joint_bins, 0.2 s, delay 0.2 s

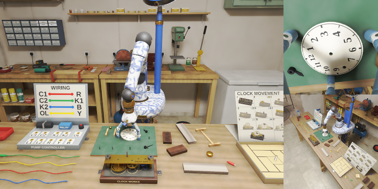R joints -19 30 -28 131 35 25 92, 400 -32 24, 1 1 -100, -64 -77 -1, 128, tips 0 -72 147, 63 36 146, -62 36 146. Torso joints 579. Base. Camera 1315 72 651, -93 -3 -38, -3 100 0

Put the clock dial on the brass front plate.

128 128 128 128 128 128 128 189 128 136 128 121 124 128 134 124 128 128 128 128 128
